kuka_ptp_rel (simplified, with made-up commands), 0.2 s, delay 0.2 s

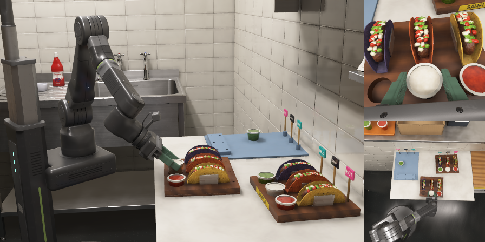R joints 97 44 74 59 51 -96, 97 -626 57, 61 -45 -64, -60 -80 0, 54. Torso joints 418. Base. Camera -702 -1663 561, 60 75 -27, 78 -63 -2

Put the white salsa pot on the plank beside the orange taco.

PTP_REL {A1 -0.17, A2 0.32, A3 -0.10, A4 -0.47, A5 -0.29, A6 0.25}
GRIP(52.0)
